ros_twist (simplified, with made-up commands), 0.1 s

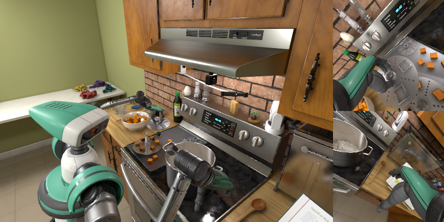R 330 -497 283, 0 0 -100, 100 0 0, 96, tips 15 -12 123, 21 106 124, 4 106 125, -13 107 122, -28 104 102. L 579 211 173, 1 0 -100, -99 13 -1, 23, tips 14 -29 124, 23 -68 125, 6 -66 125, -10 -42 56, -22 -42 51. Base. Camera -17 -777 784, 51 75 -42, 82 -57 -3

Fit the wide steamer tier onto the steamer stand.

right_twist: {linear: {x: 0.000, y: 0.000, z: 0.000}, angular: {x: 0.00, y: 0.00, z: 0.00}}
right_gripper: {position: 0.096}
right_thumb: {thumb_x: 0.000, thumb_y: 0.000, thumb_z: 0.000}
right_index: {index_x: 0.000, index_y: 0.000, index_z: 0.000}
right_middle: {middle_x: 0.000, middle_y: 0.000, middle_z: 0.000}
right_ring: {ring_x: 0.000, ring_y: 0.000, ring_z: 0.000}
right_little: {little_x: 0.000, little_y: 0.000, little_z: 0.000}
left_twist: {linear: {x: -0.247, y: -0.021, z: -0.002}, angular: {x: 0.00, y: 0.00, z: 0.00}}
left_gripper: {position: 0.009}
left_thumb: {thumb_x: 0.000, thumb_y: 0.000, thumb_z: 0.000}
left_index: {index_x: 0.000, index_y: 0.000, index_z: 0.000}
left_middle: {middle_x: 0.000, middle_y: 0.000, middle_z: 0.000}
left_ring: {ring_x: 0.000, ring_y: 0.000, ring_z: 0.000}
left_little: {little_x: 0.000, little_y: 0.000, little_z: 0.000}
cmd_vel: {linear: {x: 0.000, y: 0.000}, angular: {z: 0.00}}
